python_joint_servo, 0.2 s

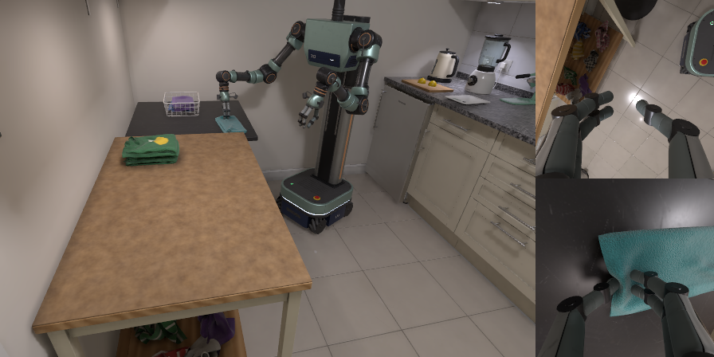R joints 21 26 74 38 -91 -73, 541 -372 -20, 11 23 -97, 38 89 26, 15, tips 0 -16 145, 12 15 147, -12 16 147. L joints 17 12 112 22 -111 8, 519 255 117, 27 -14 -95, -96 0 -27, 31, tips 0 24 145, 12 -24 146, -12 -23 146. Torso joints 691. Base. Camera 1629 1168 632, -60 -62 -50, -74 67 5
right.servo_j([0.364, 0.446, 1.288, 0.665, -1.593, -1.270])
right.gripper.move(0.015)
right.move_thumb(0.000, -0.016, 0.145)
right.move_index(0.012, 0.015, 0.147)
right.move_middle(-0.012, 0.016, 0.147)
left.servo_j([0.290, 0.216, 1.957, 0.381, -1.943, 0.143])
left.gripper.move(0.031)
left.move_thumb(0.000, 0.024, 0.145)
left.move_index(0.012, -0.024, 0.146)
left.move_middle(-0.012, -0.023, 0.146)
torso.move(0.691)
base.move(0.000, 0.000, 0.000)

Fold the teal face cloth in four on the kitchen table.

right.servo_j([0.360, 0.454, 1.272, 0.708, -1.571, -1.282])
right.gripper.move(0.007)
right.move_thumb(0.000, -0.014, 0.146)
right.move_index(0.012, 0.009, 0.147)
right.move_middle(-0.012, 0.010, 0.147)
left.servo_j([0.291, 0.215, 1.955, 0.379, -1.943, 0.142])
left.gripper.move(0.030)
left.move_thumb(0.000, 0.025, 0.145)
left.move_index(0.012, -0.024, 0.147)
